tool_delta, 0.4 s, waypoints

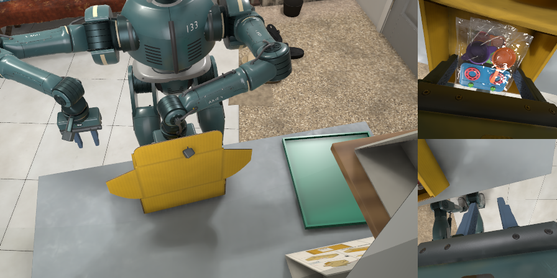R -364 924 718, 0 100 0, -98 0 -18, 37. L -98 936 665, 0 100 1, -96 0 -26, 101. Base. Camera 1824, -1 79 62, 100 1 0

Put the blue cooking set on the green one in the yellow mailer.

R500499500 L501502502499500500493 B501501500
